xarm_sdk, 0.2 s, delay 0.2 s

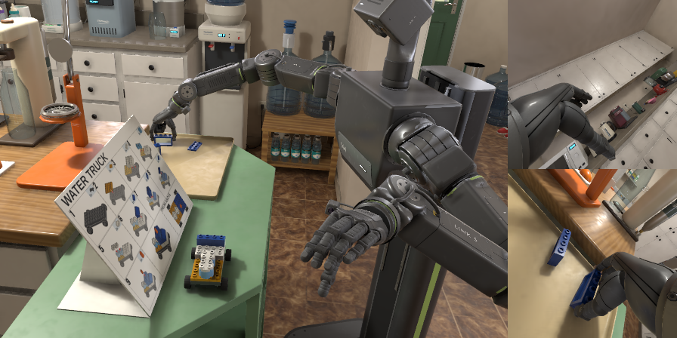R 572 -578 33, 0 0 -100, 99 -15 0, 41, tips 13 2 104, 13 76 105, 5 36 61, -9 34 54, -18 33 49. L 420 517 338, 66 56 -50, -38 -32 -87, 81, tips 13 10 103, 18 -89 104, 3 -90 105, -11 -90 102, -24 -88 86. Base. Camera 596 888 690, -21 -86 -47, -98 22 4
right.set_servo_cartesian([571.7, -578.1, 32.9, -179.8, -0.1, 81.5])
right.set_gripper_position(435)
right.move_thumb(12.5, 2.4, 104.5)
right.move_index(12.7, 76.1, 105.1)
right.move_middle(5.3, 36.4, 60.7)
right.move_ring(-8.8, 33.7, 53.8)
right.move_little(-18.3, 32.8, 48.5)
left.set_servo_cartesian([420.0, 517.1, 338.0, -120.0, -0.1, -49.8])
left.set_gripper_position(850)
left.move_thumb(12.7, 10.3, 103.3)
left.move_index(17.7, -89.0, 104.3)
left.move_middle(3.3, -89.5, 105.2)
left.move_ring(-10.5, -90.1, 102.1)
left.move_little(-23.7, -87.9, 85.7)
base.move(0.0, 0.0, 0.0)

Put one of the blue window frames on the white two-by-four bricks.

right.set_servo_cartesian([571.7, -578.6, 46.7, -179.8, -0.1, 81.5])
right.set_gripper_position(256)
right.move_thumb(13.5, 17.7, 104.6)
right.move_index(13.7, 61.0, 105.2)
right.move_middle(5.3, 36.4, 57.5)
right.move_ring(-8.8, 33.7, 51.8)
right.move_little(-17.3, 33.8, 46.5)
left.set_servo_cartesian([420.1, 517.0, 338.0, -120.0, -0.1, -49.8])
left.move_thumb(12.6, 10.3, 103.3)
left.move_index(17.8, -89.0, 104.3)
left.move_middle(3.3, -89.5, 105.3)
left.move_ring(-10.6, -90.1, 102.1)
